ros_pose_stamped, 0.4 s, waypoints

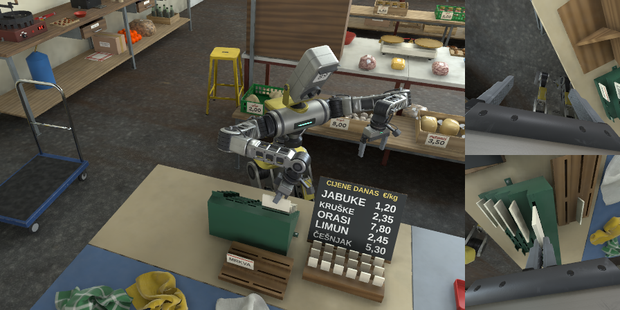R 413 -330 265, -24 -24 -94, 69 -73 1, 5. L 358 188 297, 0 0 -100, 0 -100 0, 110. Base. Camera 1273 -933 1235, -73 35 -59, 44 90 0
right_pose: {position: {x: 0.4129, y: -0.3295, z: 0.2649}, orientation: {x: 0.916, y: 0.362, z: -0.159, w: 0.069}}
right_gripper: {position: 0.0049}
left_pose: {position: {x: 0.3577, y: 0.1876, z: 0.2972}, orientation: {x: 1.000, y: 0.001, z: 0.000, w: 0.000}}
left_gripper: {position: 0.1100}
base: {forward: 0.0000, left: 0.0000, turn_left: 0.000}

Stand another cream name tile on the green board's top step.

right_pose: {position: {x: 0.4126, y: -0.3293, z: 0.2613}, orientation: {x: 0.915, y: 0.363, z: -0.162, w: 0.067}}
right_gripper: {position: 0.0000}
left_pose: {position: {x: 0.3576, y: 0.1876, z: 0.2973}, orientation: {x: 1.000, y: 0.001, z: 0.000, w: 0.000}}
base: {forward: -0.0001, left: 0.0000, turn_left: 0.000}
